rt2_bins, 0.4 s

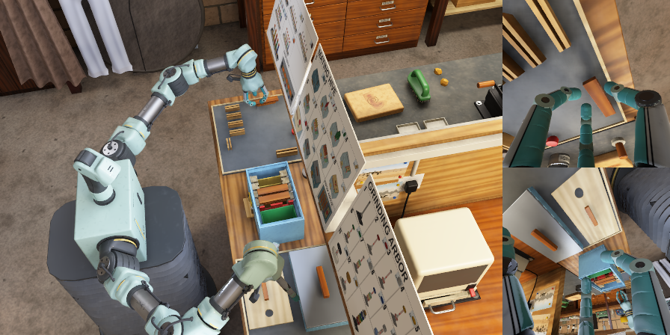R 484 -320 229, 13 34 -93, -50 84 23, 101, tips 0 -109 130, 29 16 146, -29 17 147. L 579 503 51, 14 0 -99, -5 100 -1, 34, tips 0 39 147, 15 -9 146, -15 -9 146. Base. Camera 414 -936 1527, 5 60 -80, 98 -16 -7

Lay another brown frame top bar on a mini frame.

0 128 128 128 128 128 128 72 128 128 128 128 128 128 128 128 128 128 127 128 128 128 128 194 128 128 128 128 128 128 128 128 128 128 128 128
